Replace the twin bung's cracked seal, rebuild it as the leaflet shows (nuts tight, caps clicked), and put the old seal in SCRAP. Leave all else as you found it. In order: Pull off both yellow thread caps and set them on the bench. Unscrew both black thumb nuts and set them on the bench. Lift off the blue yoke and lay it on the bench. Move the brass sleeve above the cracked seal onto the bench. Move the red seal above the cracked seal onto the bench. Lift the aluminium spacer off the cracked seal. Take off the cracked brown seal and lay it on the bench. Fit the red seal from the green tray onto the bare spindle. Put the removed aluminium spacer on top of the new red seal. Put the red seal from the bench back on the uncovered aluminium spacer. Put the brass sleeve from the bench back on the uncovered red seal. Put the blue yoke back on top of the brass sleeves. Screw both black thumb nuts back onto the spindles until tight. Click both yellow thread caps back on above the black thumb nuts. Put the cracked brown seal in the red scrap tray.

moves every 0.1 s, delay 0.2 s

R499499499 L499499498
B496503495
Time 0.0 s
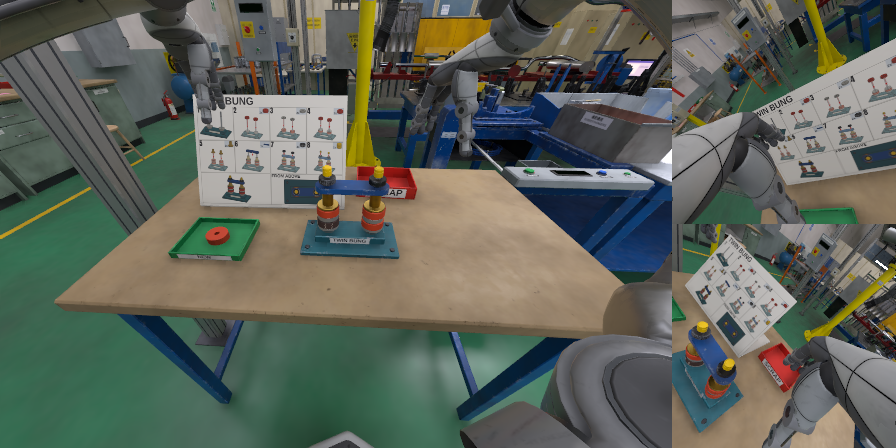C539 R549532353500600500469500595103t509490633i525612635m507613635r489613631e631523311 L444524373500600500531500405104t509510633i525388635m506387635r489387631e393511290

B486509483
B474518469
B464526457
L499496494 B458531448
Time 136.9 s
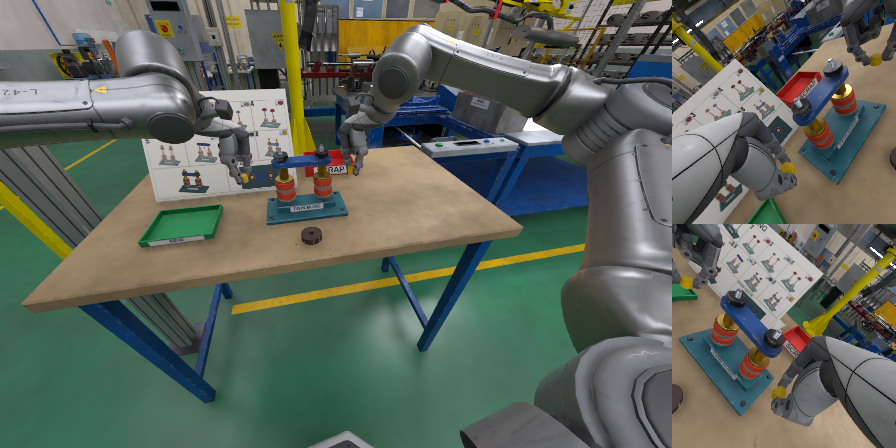C539 R512557382500600500451500587006t516534634i518563635m507548570r489544563e606523334 L452557371500600500482500402005t516465634i518437636m507451568r489454560e383514283

R469464508500490500500t502507498e466487511 L530468518501509500500t502486496
R476482506500493501500t502509498i501492498m500500499e475494508 L525481514501508500500
R484503503501496501500t502510497i501491497m500500498r500501499 L517495508501505500500
R492510502t502509498 L508501504501502499500
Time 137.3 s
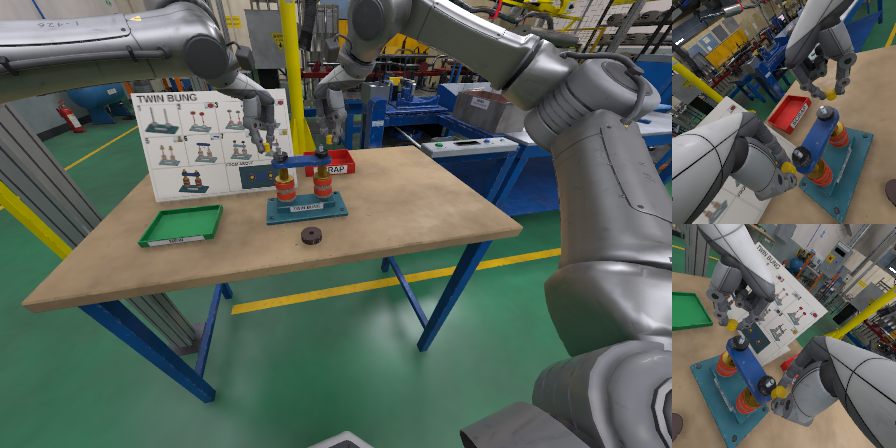C539 R497539387500600499437501578005t516534634i518564635m507548570r489545562e590516340 L467541381500600500466500406005t516465634i518437636m507451568r489454560e400508293

Rt502505499i501494498 L502500501501501499500
Rt502505499m500500501
Rt502506499i500495499r500499501
R499500498t502506499 L500500498
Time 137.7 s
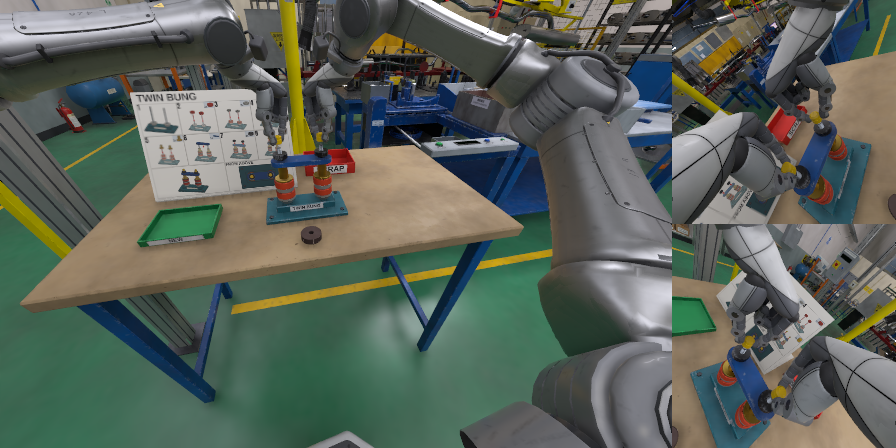C539 R495541388500600500435500576005t516534634i517563635m507548569r489546561e588518341 L470541383500600500463500407005t516465634i518437636m507451568r489454560e401509295

R500502499 L500503498e501499501
R500505499 L500505498
R500507499 L500507498
R500509499 L499509498
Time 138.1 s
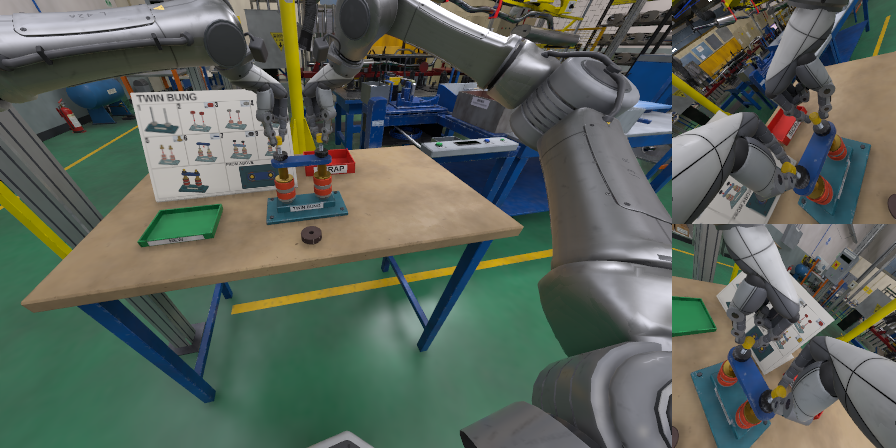C539 R495542388500600500435500576005t516535634i517564636m507548570r489545562e589518341 L470542383500600500463500407005t516465634i518437636m507451568r489454560e401508295

R500507499 L499506499
hold
hold
hold
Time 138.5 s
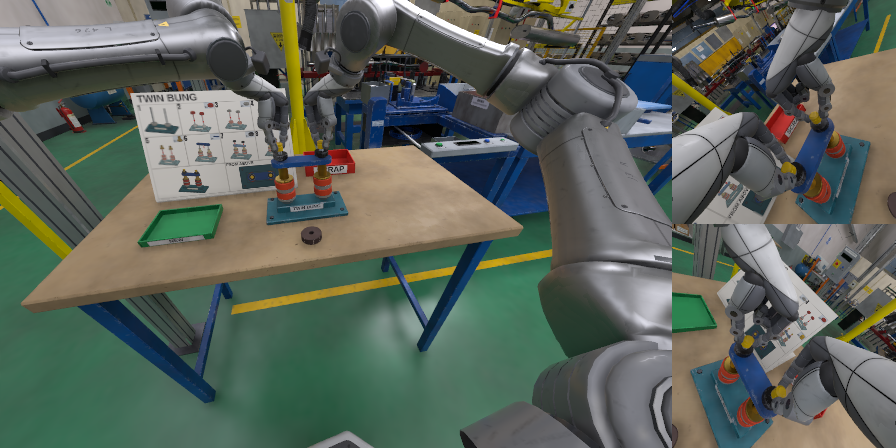C539 R495546388500600500435500576005t516535634i517564636m507548570r489545562e590520341 L470545383500600500463500407005t516465634i518437636m507451568r489454560e400510295

R499500499t502507498i501491497m500499501 L499501498t503482494i503518493
R499502499t502512496i502486495 L499503498t504471489i505529487m499501501r500500501
R499504499t503515495i503484494m500500499r500501499 L499505498t505466485i506534483
R500505498t503517495i503483494 L500506499t505466485i506534482
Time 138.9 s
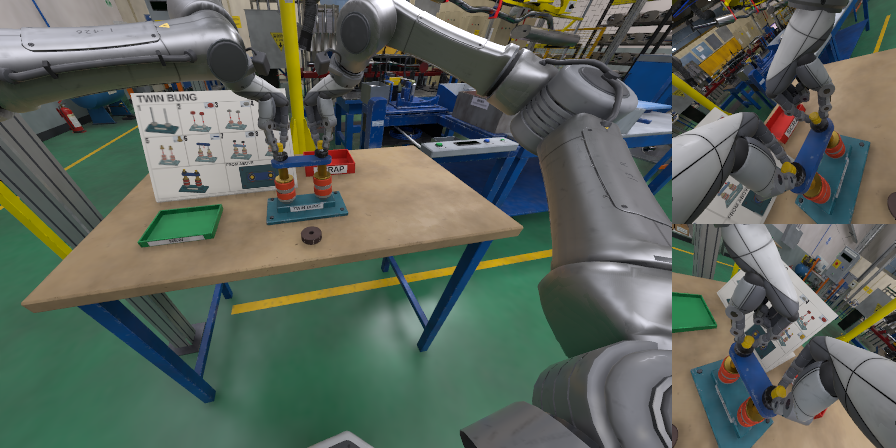C539 R495546388500600500435500576005t516535634i517564636m507548570r489545562e590520341 L470546383500600500463500407005t516465634i518437636m507451568r489454560e400510295

R499505498t503520493i504480492m500501498 Lt505466485m500499499r500500499
R499505499t503523492i504476490r500500499 L499505499t505467485
Rt504526490i505473488 Lt505467485
Rt504529488i503469485 Lt505467485
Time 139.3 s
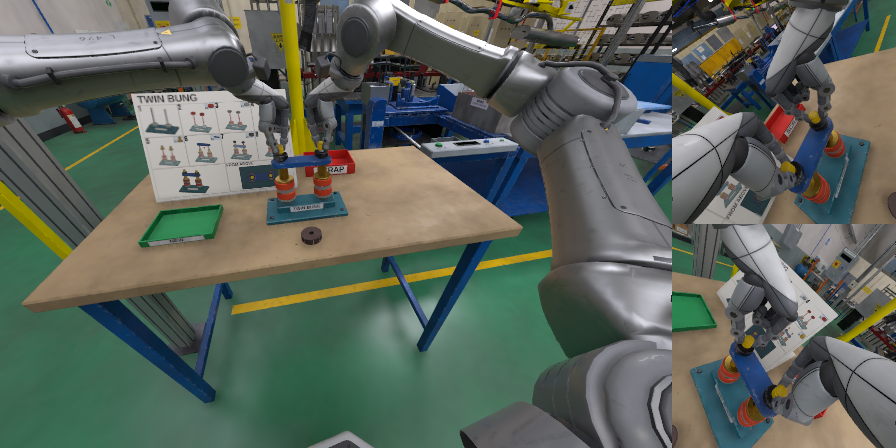C539 R495547388499600500435499576004t516536634i518563635m507548569r489546561e590520342 L470547383500600501463501407003t516464634i517437635m507452568r489454561e399511295

Rt505532486i504467482 Lt505467485
Rt505532486i507468484 Lt505467485
R498503498t503525491i504475489 Lt503474490i505526488
R498501498t501509497i501491497 L500501499t501491497i502509497
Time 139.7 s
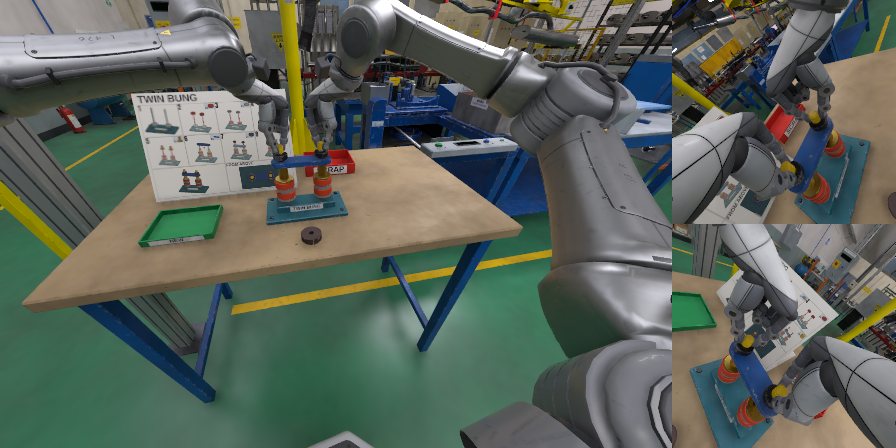C539 R495547389499600500435499576003t516536633i517563635m507548568r489546561e590520342 L470547383500600501463501407003t516464634i517437635m507451568r489454560e399511295

R498499498t500499500i500501500 L500499499t500501500i500499500
R498499498 L499499498
R499499498i500501500 L499499498
Rt500500499i500501500 Lt500500499i500499500
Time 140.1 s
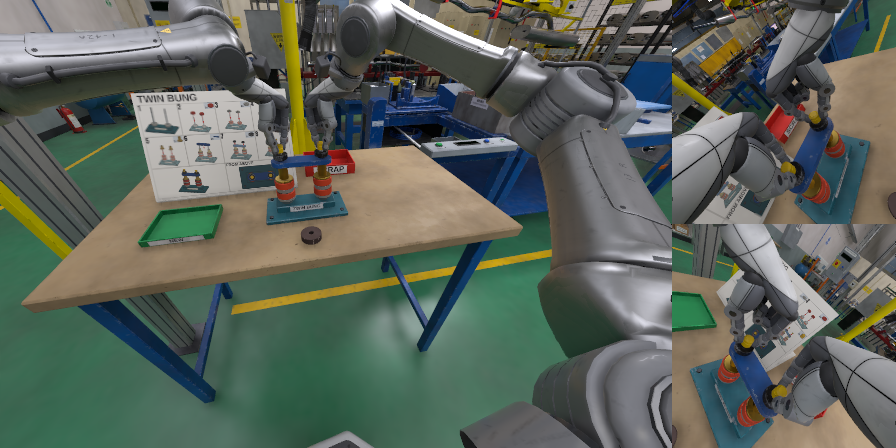C539 R495547388500600500435500576005t516535634i517564635m507548568r489546561e590520342 L470546383500600500463501407005t516465634i517436636m507451568r489454560e400511295

R499498498t500498500i500503500 L500498499t500502500i500498500
R499491498t499494500i499508500m500499503r500499503 L499494498t499506500i499493500m500501503r500501503
R499484497t498489500i499512499m500498505r500499506 L499489498t499509500i499491499m500501504r500502506
R500482491500503502500t498488500i499512500m500499508r500499506 L497486497500499500500t499506500i499493500m500502508r500502508
R500485484499507505500t498489500i500511500r500499506 L494485495500498500500t500502500i500497500m500501504r500502507
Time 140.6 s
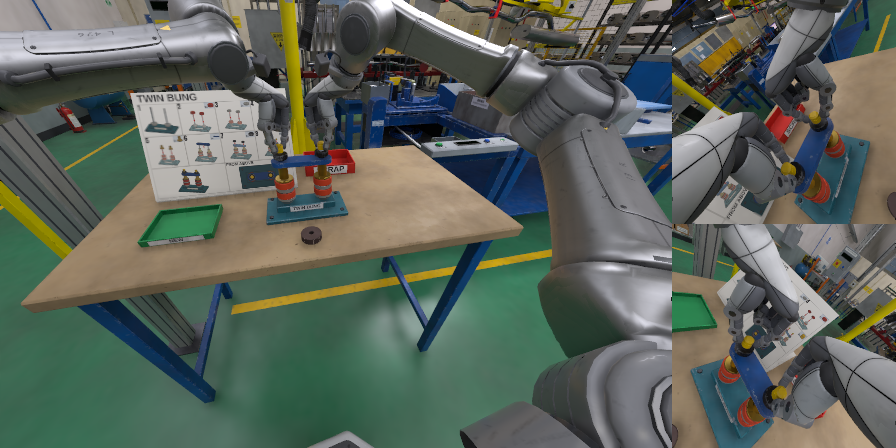C539 R495545388500600500435500576010t515531634i517568636m507548569r489546561e590519341 L470545383500600500463500407010t515468634i517432636m507451568r489454560e400510295

R501496477498510507500t498490500i500510500m499500506r500498505 L489483493500496500500t500499500r500501505
R501506471498512509500t498489500i500511500 L485484491500495500500m500500502
R501512469498514510500t498489500i500511500m500500503 L479489487500492500500r500500502
R501514469497514510500t499493500r500500501 L473494484500490500500e484493484
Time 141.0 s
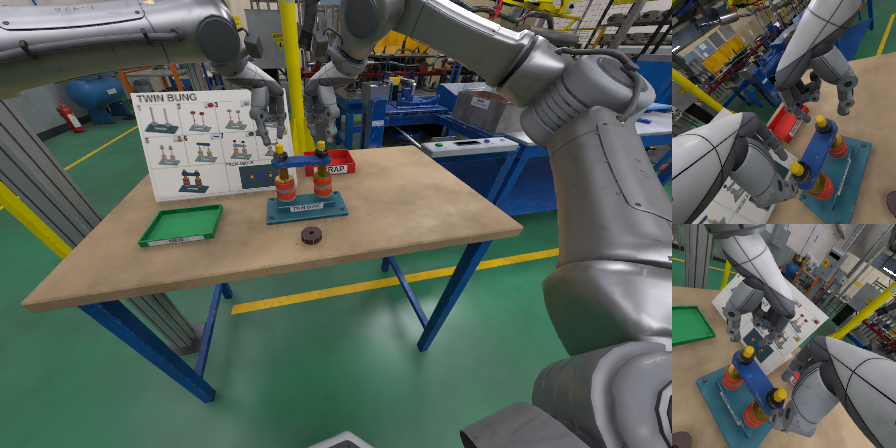C539 R495541380491600499445496583033t513516634i516584635m507547578r489544570e595517338 L467538381500600500467500406018t515473634i516425636m507453574r489457570e398506292

R501517471497514510500t500498500 L470497483500489500500m500500502
R501519473497514510500 L470497483500489500500m500500502
R501521476497513510500 L470497483499489500500m500500502
R501523479497513510500 L470497483499489501500m500500502
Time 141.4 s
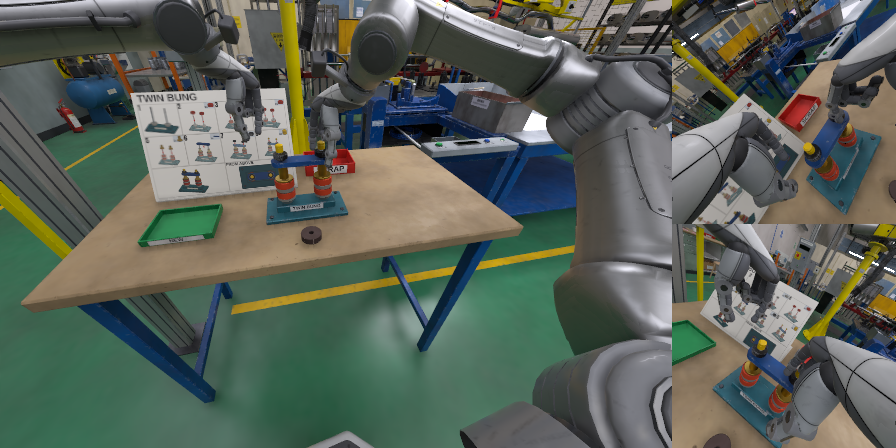C539 R495547369477597499462492592046t512508634i516593635m507547580r489543571e601518336 L457536375500600501479501402017t515473634i517425636m507453576r489457571e392504286

R501526482497514510500 L470497483500489501500m500500502
R501529484497514510500 L470497483500489500500m500499502e485496481
R501531486497514509500 L470497483499489500500
R501531487497514509500 L472497484499490500500
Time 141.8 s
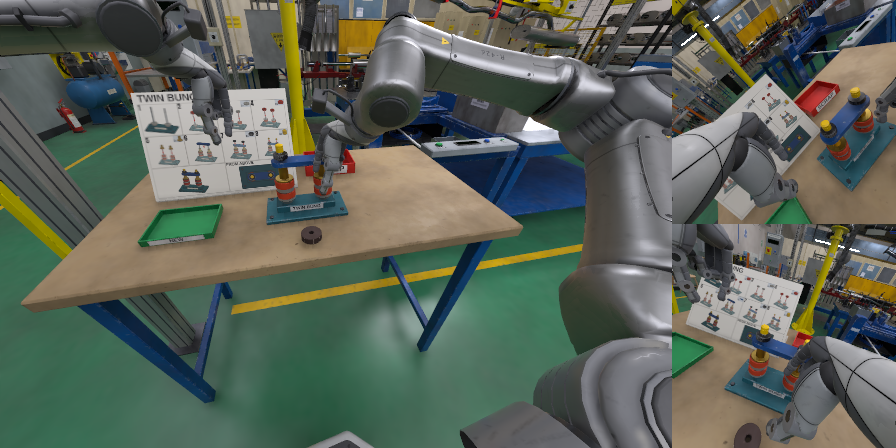C539 R495559360460592502486492599045t512508634i516594635m507547580r489543571e606522334 L443535368500600501498501400017t515473634i517425636m507454579r489457571e382502275

R501532488497514510500 L474498485500490500500
R501532488498514510500e494514508 L475498486500491501500
R501531487498513509500 L478497487499492501500
R501527488498512508500 L482497488499493500500
